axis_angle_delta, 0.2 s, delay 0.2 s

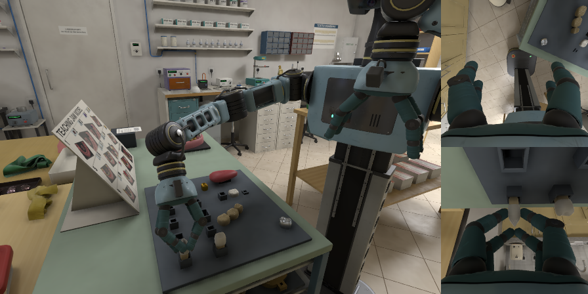R 679 -100 71, 22 56 -80, -93 37 0, 14, tips 19 -15 131, 19 15 131, -19 7 128, -19 -7 128. L 398 107 280, 0 0 -100, 0 -100 0, 112, tips 19 66 131, 19 -66 131, -19 -66 131, -19 66 131. Base. Camera 868 197 418, -64 -67 -37, -72 69 0

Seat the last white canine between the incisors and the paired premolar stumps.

right position: -0.7 -0.8 5.1; gripper: 0.1; thumb: 0.0 0.8 -0.3; index: 0.0 -1.0 -0.4; middle: 0.0 -0.2 -0.1; ring: 0.0 0.2 -0.1
left position: 0.0 0.0 0.0; rotation: 0.64 -0.77 0.01 0.1
base: 0.0 0.0 0.0
